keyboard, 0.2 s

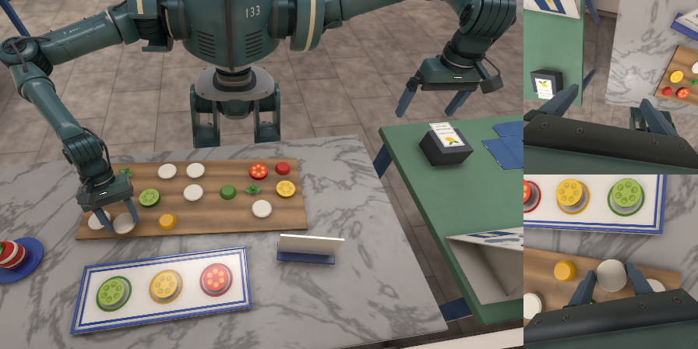R -338 670 318, 18 91 -38, -91 0 -42, 55. L 390 436 497, 0 100 0, -100 0 -6, 110. Base. Camera 1585, 2 82 58, 100 -3 0

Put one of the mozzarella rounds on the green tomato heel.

R> d2 r9 s35 e7 x1
